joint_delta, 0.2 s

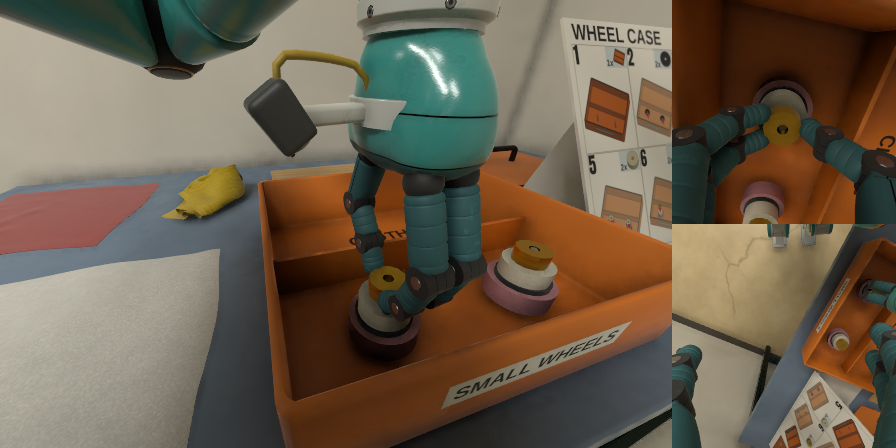R joints 111 52 -49 114 123 -110 7, 293 -82 343, 0 0 -100, 0 100 0, 126, tips 0 -75 146, 12 74 147, -12 74 147. L joints 67 53 -54 135 -98 102 161, 303 139 73, 1 1 -100, 35 94 1, 21, tips 0 20 145, 12 -18 145, -12 -19 145. Torso joints 481. Base. Head 45 30. Camera 172 64 201, 61 61 -50, 71 -71 0

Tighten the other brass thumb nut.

R499501500500500500500500 L501498500500501500501485t500490496i500505499m500506498 B500500500
